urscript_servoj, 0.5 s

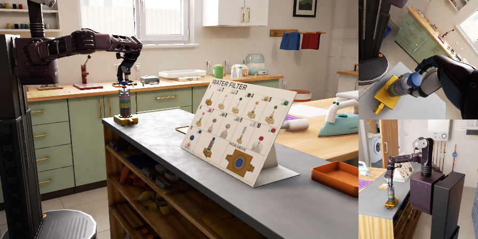R joints 104 44 -104 93 136 -74 -75, 452 -108 212, -1 0 -100, -42 91 0, 43, tips 12 11 105, 20 67 105, 5 67 105, -8 36 49, -18 34 44. Torso joints 724. Base. Camera 447 -1765 419, 16 96 -24, 99 -17 -1
servoj([1.8171, 0.7739, -1.8220, 1.6148, 2.3693, -1.2859, -1.3095])
rq_move(117)
set_thumb([0.012, 0.011, 0.105])
set_index([0.020, 0.067, 0.105])
set_middle([0.005, 0.067, 0.105])
set_ring([-0.008, 0.036, 0.049])
set_little([-0.018, 0.034, 0.044])
set_torso([0.724])
set_base([0.000, 0.000, 0.0000])

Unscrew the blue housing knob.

servoj([1.8599, 0.8516, -1.8632, 1.7397, 2.2982, -1.0965, -1.0451])
rq_move(111)
set_thumb([0.012, 0.010, 0.104])
set_index([0.020, 0.068, 0.105])
set_middle([0.005, 0.068, 0.105])
set_ring([-0.008, 0.035, 0.054])
set_little([-0.018, 0.034, 0.048])
set_base([0.000, 0.000, 0.0002])
